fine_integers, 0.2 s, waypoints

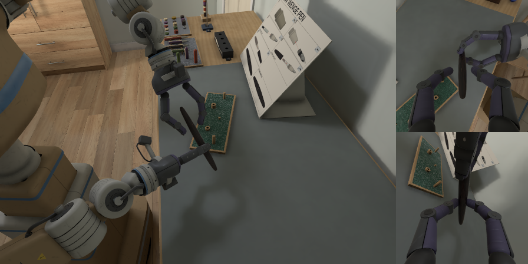R 574 -28 111, 70 68 -22, 55 -30 78, 10, tips 0 -13 145, 0 14 146. L 545 16 154, 39 -49 -78, -78 -62 0, 35, tips 0 26 146, 0 -25 146. Base. Camera 601 -396 560, -7 69 -72, 100 5 -5
57355,-2786,11091,15710,17955,18928,1039,0,-1288,14530,0,1411,14596,54538,1567,15421,24538,-11812,8628,3480,0,2615,14616,0,-2525,14639,0,0,0

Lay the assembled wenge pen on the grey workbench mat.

57346,-2907,11030,12877,18557,17000,8,0,660,13541,0,-1539,12998,54533,1428,13615,24541,-11731,8643,3438,0,2672,14613,0,-2533,14633,-5,5,-2
